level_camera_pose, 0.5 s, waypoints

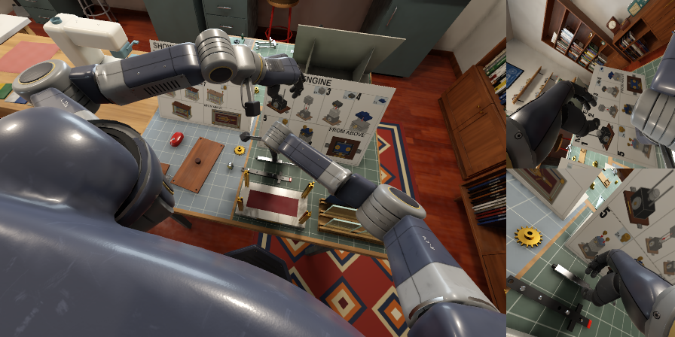R 96 652 403, 8 99 -15, 21 14 97, 28, tips 15 25 124, 24 68 125, 6 69 126, -10 40 66, -21 39 60. L 95 381 428, 24 91 34, -92 33 -22, 24, tips 15 -27 124, 24 -66 126, 6 -66 125, -10 -40 66, -22 -39 59. Base. Head 29 62. Camera 705, 1 88 47, 100 -1 0
R524663351508599485521514597028t500500500i500500500m500500500r500500500l500500500 L524595357524591534408533478024t500500500i500500500m500500500r500500500l500500500 B500500500 E500500

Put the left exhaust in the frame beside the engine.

R524672350508599485520513597028m500500499r500500499l500500499 L524595357524591534408533478025t500501500i501499500r500499500 E498499
